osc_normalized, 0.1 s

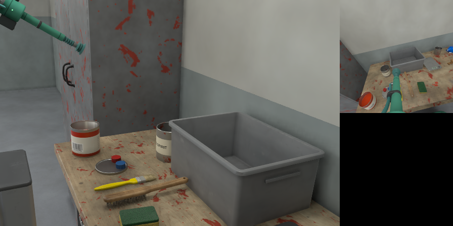R 308 -287 1338, -3 -85 -53, -100 6 -3, 40. Camera -597 -91 1468, 85 -43 -31, -44 -90 3

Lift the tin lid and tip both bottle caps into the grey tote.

[-0.003, 0.003, -0.003, 0.001, -0.001, -0.001, -1.00]
